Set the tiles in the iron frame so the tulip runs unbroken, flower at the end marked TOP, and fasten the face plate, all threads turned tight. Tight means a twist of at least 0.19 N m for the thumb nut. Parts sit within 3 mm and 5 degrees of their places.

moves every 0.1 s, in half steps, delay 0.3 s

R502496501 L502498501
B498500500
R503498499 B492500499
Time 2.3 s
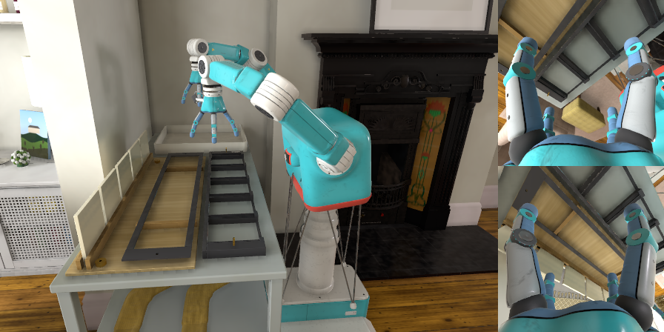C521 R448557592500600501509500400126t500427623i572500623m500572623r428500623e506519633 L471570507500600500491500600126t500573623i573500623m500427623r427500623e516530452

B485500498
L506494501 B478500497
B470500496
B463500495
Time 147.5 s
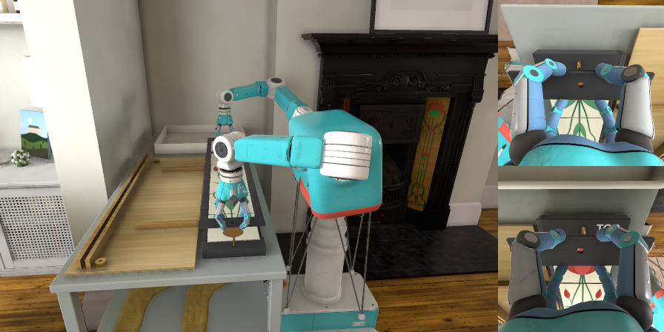C521 R471614645500600500577500436058t500465622i535500622m500537622r462500622e535554677 L489613441501600499437500423058t500534622i535500622m500462623r462500622e549551402

R502494501i456501474m499455474r546501474 L503494499i457498475m498546474r546498475
R502502501i456501474m499455474r546501474 L503504499i457498475m498546475r546498475
R502514501i456501474m499455474r546501474 L501514498i457498475m498546475r546498475
R502524501t500531485i456502474m499455474r546502474 L502524496i457498475m498546474r546498475
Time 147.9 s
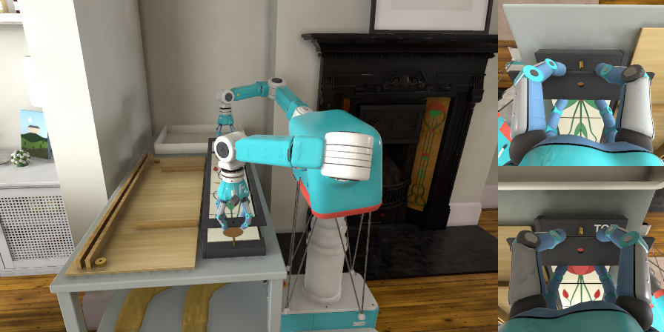C521 R471614646500600500577500436058t500465622i535500622m500537622r462500622e536554677 L490613441501600499437500423058t500534622i535500622m500462623r462500622e549551401

R500528500i456502474m498455474r546502474 L502530496i457498475m498546474r546498475
R500526500i456502474m498455474r546502474 L502526496i457498475m498546474r546498474
R502520501i456502474m498455474r546502474 L503520499i457498475m498546474r546498474
R503514503i456502474m498455474r546502474 L503514499i457498475m498546474r546498474
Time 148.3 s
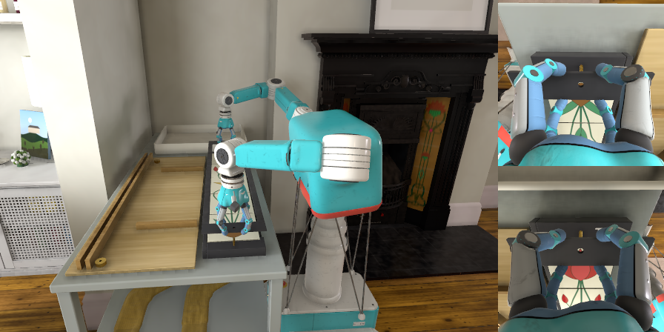C521 R471619645500600500577500436058t500465622i535500622m500537622r462500622e535555678 L490618441501600499437500423058t500534622i535500622m500462623r462500622e549552401

R502512501i456502474m498455474r546502474 L503512499i457498475m498546474r546498474
R502512501i456502474m498455474r546502474 L501512498i457498475m498546474r546498474
R502510501i456502474m498455474r546502474 L503512499i457498475m498546474r546498474
R504508502i456502474m498455474r546502474 L503510499i457498475m498546474r546498474
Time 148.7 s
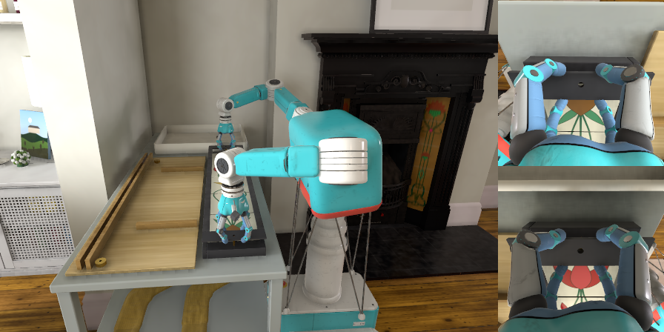C521 R471625645500600500577500436058t500465622i535500622m500537622r462500622e534556677 L489624441501600499437500423058t500534622i535500622m500462622r462500622e547553401

R503504503i456502474m498455474r546502474 L503506499i457498475m498546474r546498474
R501498503i456502474m498455474r546502474 Li457498475m497546474r546498474
Ri456502474m498455474r546502474 Li457498475m497546474r546498474
R502492501i456502474m498455474r546502474 Li457498475m497546474r546498474
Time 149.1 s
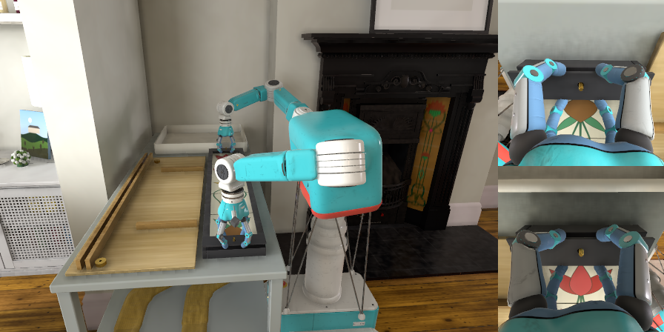C521 R471629645500600500577500436058t500465622i535500622m500537622r462500622e534557677 L489628441501600499437500423058t500534622i535500622m500462622r462500622e546554401

Ri456502474m498455474r546502474 Li457498475m497546474r546498474
R502496501t500524491i464502484m498463484r537502484 L501496498t500476491i465498484m498537484r537498484
Rt500509498i487501497m499486497r514501497 Lt500491498i487499497m499514497r514499497
Rt500499500i501500500m500501500r499500500 Lt500501500i501500500m500499500r499500500
Rt500498500i501500500m500502500r498500500 Lt500502500i502500500m500498500r498500500
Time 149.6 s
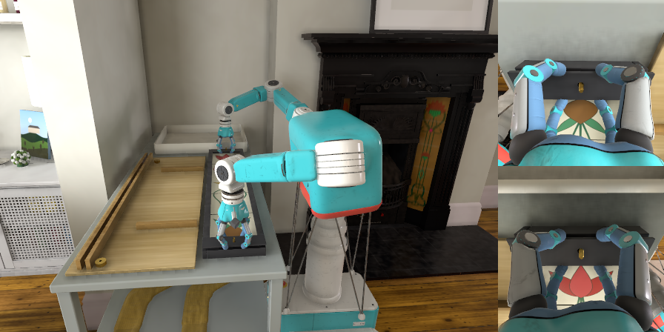C521 R471629645500600500577500436058t500465622i535500622m500537622r462500622e533557677 L489629441501600499437500423058t500534622i535500622m500462623r462500622e546555401

Rt500498500i502500500m500502500r498500500 Lt500502500i502500500m500498500r498500500
Rt500497500i503500500m500503500r497500500 L503494499t500503500i503500500m500497500r497500500
R502496501t500493500i508500500m500507500r494500500 Lt500508500i508500500m500494500r494500500
Ri507500500m500505500r495500500 Lm500496500r496500500
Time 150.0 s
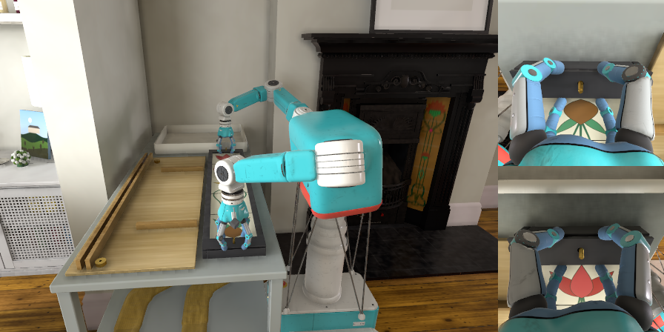C521 R471629645500600500577500436064t500462623i538500623m500540623r459500623e533557677 L489629441501600499437500423064t500537623i537500623m500459623r459500623e546555401

Rt500495500r497500500 Lt500505500
Li503500500
hold
R503494499 L502494501
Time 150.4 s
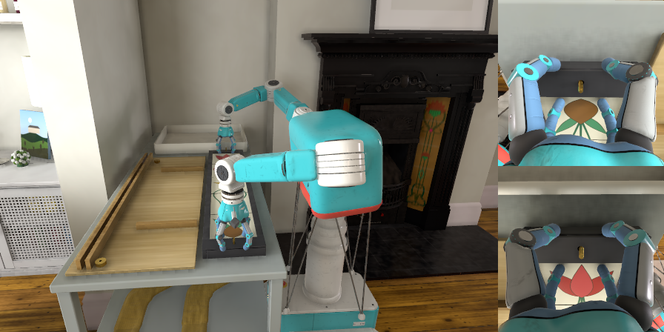C521 R471629646500600500577500436076t500456623i544500623m500545623r455500623e533557677 L489628441501600499437500423075t500544623i544500623m500455623r455500623e546555401

R503490499 L502490501
R502478501 L503478499
R498466499500498500500t500505500i496500500m500495500r504500500 L498466499500502500500t500496500i496500500m500504500r505500500
R485456494500490504500t500512500i488500500m500488500r512500500e497484492 L484456497498506504500t500488500i488500500m500512500r512500500
R466456487500480511500t500509500i487500499m500487499r513500499 L464456493494512508500t500491500i487500499m500513499r513500499e488482512
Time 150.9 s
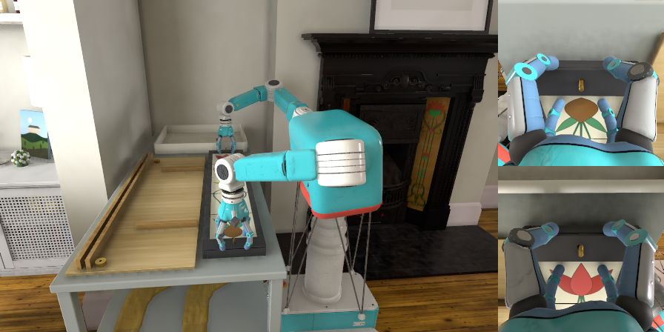C521 R471628645500600500577500436077t500455623i545500623m500545623r454500623e533557677 L490627441501600499437500423077t500545623i545500623m500455623r455500623e546554401

R437466479501466518500t500501500i498500500m500498500r502500500 L436468487486522516500t500499500i498500500m500502500r502500500
R414480471503454523500t500502500i498500500m500498500r502500500 L411478483480530520500t500498500i498500500m500502500r502500500
R396490463507446529500t500515496i480500494m500481494r520500494 L391490479477538523500t500485496i481500494m500520494r519500494
R385496458510440533500t500502500i497500500m500497500r503500500 L381498476474540526500t500497500i497500500m500503500r503500500
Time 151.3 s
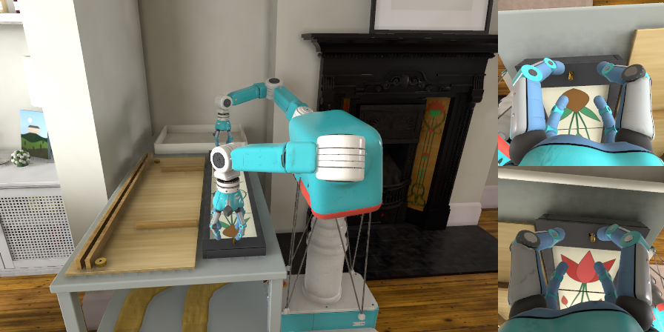C521 R465619643495600500583504444058t500464623i535500623m500535622r465500623e533554676 L484619439496600496432494427057t500536623i535500623m500465623r465500622e546552402

R382498459513438534500t500507499i489500498m500489498r511500498 L379500478469540526500t500493499i489500498m500511498r511500498e439502534
R382500459517438536500t500495502i508500503m500507503r492500503 L377500477465540524500t500505502i507500503m500492503r493500503e440504537
R382500459520440535500m500506502r494500502 L377498477464540522500r494500502e439512539
R383498458523442536500 L377500477463538521500e438518543
